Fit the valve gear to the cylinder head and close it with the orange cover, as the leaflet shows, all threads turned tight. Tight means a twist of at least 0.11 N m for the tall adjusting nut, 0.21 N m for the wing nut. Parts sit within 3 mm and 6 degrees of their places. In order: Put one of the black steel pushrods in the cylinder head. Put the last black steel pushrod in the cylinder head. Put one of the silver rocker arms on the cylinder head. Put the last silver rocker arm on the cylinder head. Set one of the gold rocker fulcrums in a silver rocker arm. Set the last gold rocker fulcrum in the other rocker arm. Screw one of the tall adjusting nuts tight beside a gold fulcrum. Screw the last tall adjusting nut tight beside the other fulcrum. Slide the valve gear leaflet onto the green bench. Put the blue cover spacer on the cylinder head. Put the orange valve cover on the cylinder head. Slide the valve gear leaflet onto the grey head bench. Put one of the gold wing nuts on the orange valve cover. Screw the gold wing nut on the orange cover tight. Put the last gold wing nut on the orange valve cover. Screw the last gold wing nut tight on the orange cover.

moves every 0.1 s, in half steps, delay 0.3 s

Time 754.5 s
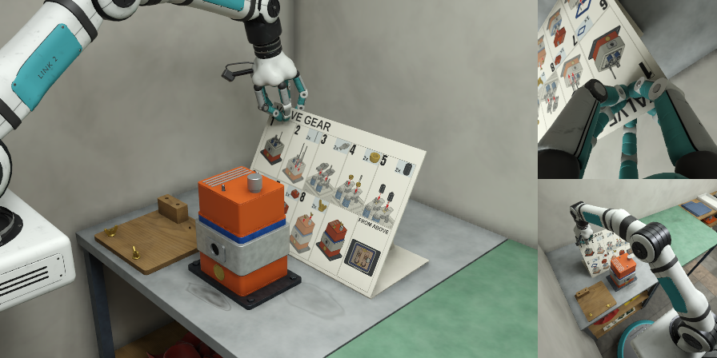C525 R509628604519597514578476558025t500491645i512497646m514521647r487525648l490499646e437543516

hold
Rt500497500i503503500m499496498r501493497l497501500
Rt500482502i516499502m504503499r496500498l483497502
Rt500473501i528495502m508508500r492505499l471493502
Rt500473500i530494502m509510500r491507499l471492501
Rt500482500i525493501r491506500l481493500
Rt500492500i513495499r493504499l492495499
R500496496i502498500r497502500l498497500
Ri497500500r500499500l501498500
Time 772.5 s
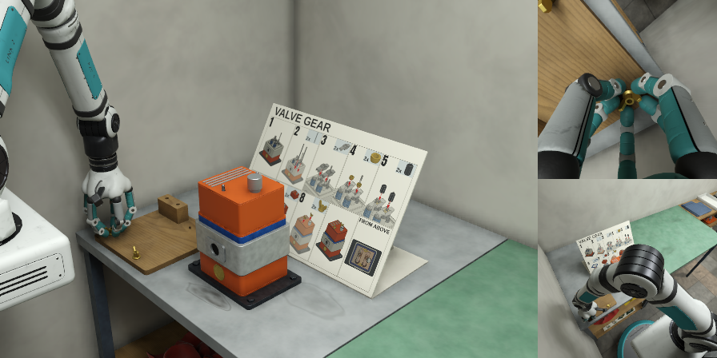C525 R413684576500600500439500579031t500481647i520495646m514521646r484521646l481495647e404535523

Ri503498500m501502500r499502500
Rm500499500r501499500
Rm499498500
R499494498m498498500r501498500
R499484498m498498500r502498500
R499472498m498498500r502497500
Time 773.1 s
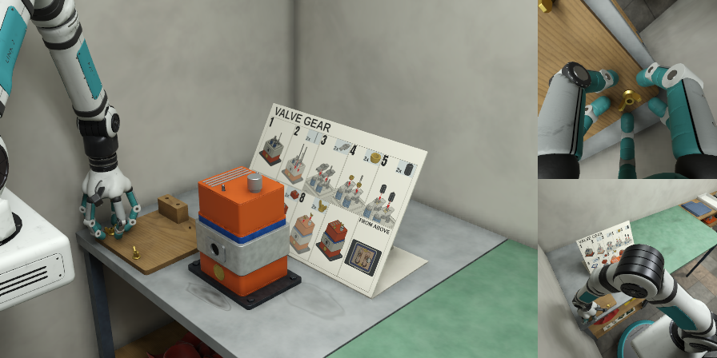C525 R413684576500600500439500579052t500470647i529491646m521529646r479530646l472491646e404535523

R499456498m498497500r502497500
R501448497r502497500
R501450497
R501458497
R499476498
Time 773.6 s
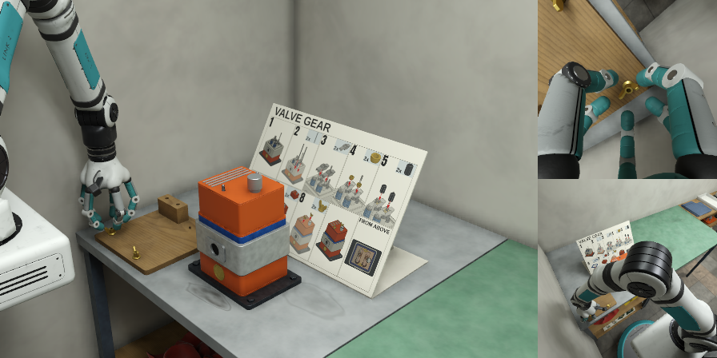C525 R413677576500600500439500579046t500470647i529491646m518525646r481526647l471490646e404531520

hold
hold
hold
R500498496
Rm501501500
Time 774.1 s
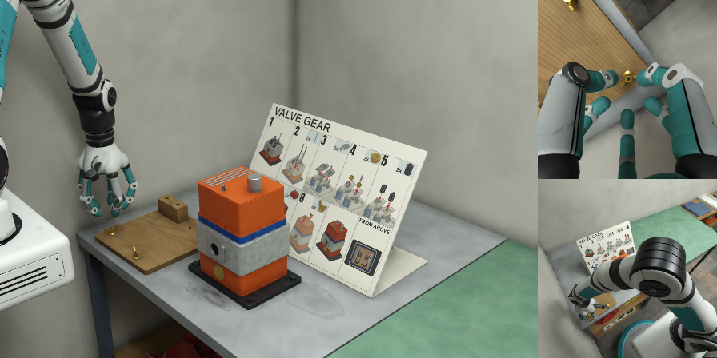C525 R413670576500600500439500579044t500470647i529491646m517524646r482525647l471490646e403526515

Rt500496500i504499500m503503500r498503500l496499500
Rt500493500i507498500m505506500r496506500l493498500
R501498497t500492500i507497500m505506500r495506500l492498500
hold
Ri503499500l497499500
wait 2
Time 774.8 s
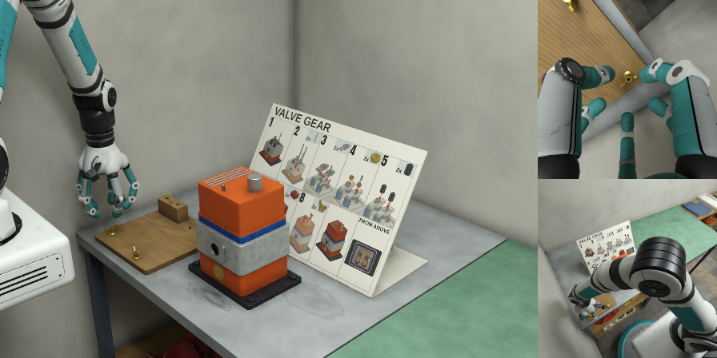C525 R413670576500600500439500579057t500463647i535489647m522529646r479529647l465489646e403526515

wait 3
R500498496
hold
hold
R501502497t500501500
R500520500t500504500i496501500m498498500r503497500l503501500
R499540503502502499500t500505500i495501500m497497500r503496500l505501500
R499548503t500505500m497497500r503496500
R501544502t500505500i495502500m497497500r503496500l505501500
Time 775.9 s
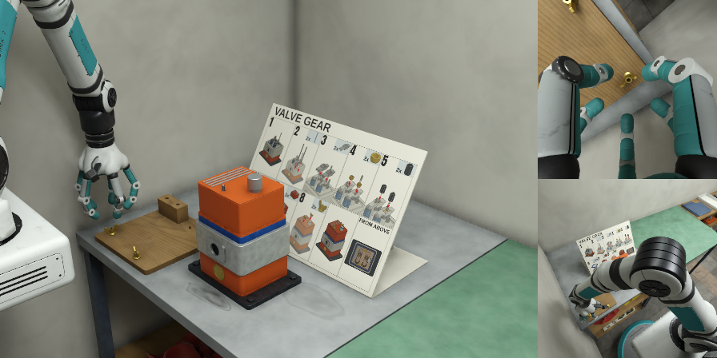C525 R413670576500600500439500579061t500461647i537488647m523531646r477531647l463488647e403526515

R500534500t500505500i495502500m497496500r503496500l504502500
R501524497t500505500r503496500l504502500
R500514496t500505500i495502500m498496500r503496500l505502500
R501506497t500505500i495502500m498496500r503496500l505501500
R499502498t500505500i495502500m497496500r503496500l505501500
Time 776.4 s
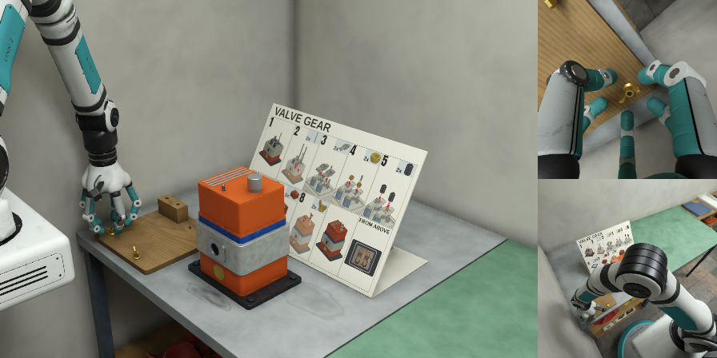C525 R413682577500600500440500580048t500469647i530490647m519527646r481526647l469490647e404533522

Rt500505500i495502500m497496500r503496500l505502500
Rt500505500i495502500m497496500r503496500l505502500
R501498497t500505500i495501500m497496500r503496500l505502500
Rt500505500i495501500m497496500r503496500l505502500
Rt500505500i495501500m497496500r503496500l505502500
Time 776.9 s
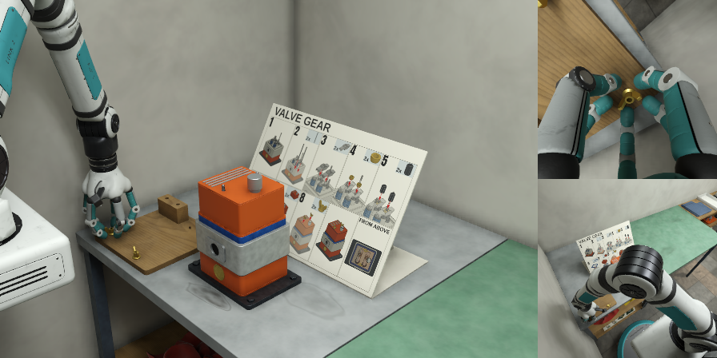C525 R413684577500600500439500580034t500476647i524492647m516521646r485520647l476492647e404535524

Rt500505500i495502500m497496500r503495500l505502500
Rt500505500i495502500m497496500r503495500l505502500
Rt500505500i494502500m497496500r504495500l506502500
Rt500505500i494502500m497496500r501499500l506502500
Rt500505500i494502499m499500500r500500499l500500499
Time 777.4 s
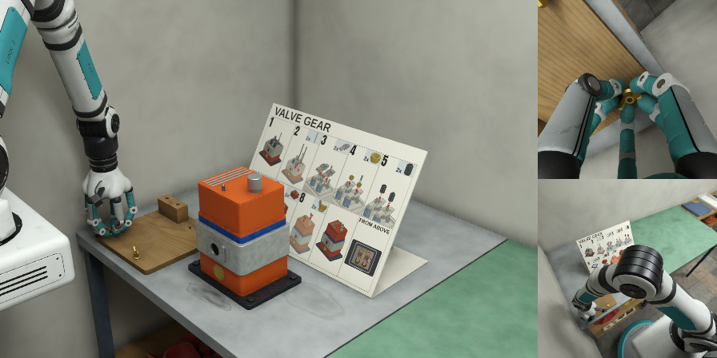C525 R413684577500600500439500580020t500484647i517494647m512516647r489515647l482494647e404535524

Rt500506500i493503499m500500499
Rt500506500i494502500m500500499
Rt500502498i495502497m497495498r503496498l505502498
Rt500505496i491503494m494491496r507491495l510504496
Rt500508494i486504490m491488493r509488493l514505494
